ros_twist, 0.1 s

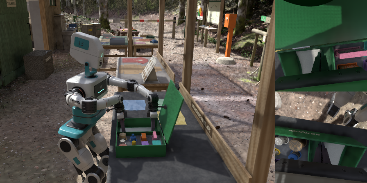R 381 -129 35, 14 5 -99, -38 93 0, 2. L 572 -51 34, 1 1 -100, 38 -93 0, 2. Base. Camera 979 -1626 903, -30 90 -33, 95 32 1

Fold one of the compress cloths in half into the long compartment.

right_twist: {linear: {x: 0.000, y: -0.005, z: -0.004}, angular: {x: 0.00, y: 0.00, z: 0.00}}
right_gripper: {position: 0.001}
left_twist: {linear: {x: -0.001, y: -0.004, z: 0.000}, angular: {x: 0.00, y: 0.00, z: 0.00}}
left_gripper: {position: 0.000}
cmd_vel: {linear: {x: 0.000, y: 0.000}, angular: {z: 0.00}}
